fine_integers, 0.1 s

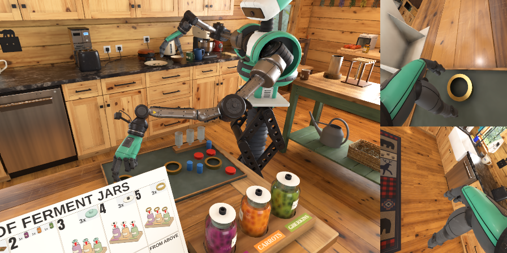R 433 -215 1272, 0 0 -100, 100 -7 0, 96, tips 15 -12 123, 21 106 124, 4 106 125, -13 107 122, -28 104 102. L 578 485 993, -1 -1 -100, -46 -89 1, 88, tips 14 5 124, 24 -98 126, 7 -98 126, -10 -41 66, -22 -39 59. Base. Camera 371 1212 1547, -3 -89 -46, -100 3 1
43319,-21500,127250,23013,21381,-105,9600,1496,-1206,12305,2111,10566,12423,395,10633,12532,-1254,10670,12162,-2814,10437,10222,57803,48542,99270,30422,-7414,-119,8796,1449,494,12445,2385,-9800,12558,662,-9804,12556,-1004,-4060,6567,-2171,-3943,5928,0,0,0

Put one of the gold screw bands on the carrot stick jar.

43275,-21492,127263,23019,21389,-98,9600,1492,-1200,12307,2112,10562,12425,393,10631,12533,-1256,10666,12164,-2815,10434,10224,59355,48153,97315,30549,-7167,74,8789,1454,489,12446,2380,-9757,12553,657,-9785,12553,-1005,-4055,6534,-2172,-3947,5917,-7,-11,1
